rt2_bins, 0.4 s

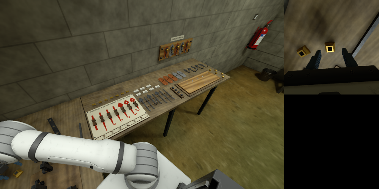R 597 451 54, 1 0 -100, 38 -93 1, 56. Base. Camera -21 89 774, 48 -53 -70, -74 -67 0

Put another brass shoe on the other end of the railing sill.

0 127 132 106 129 129 128 124 128 128 128
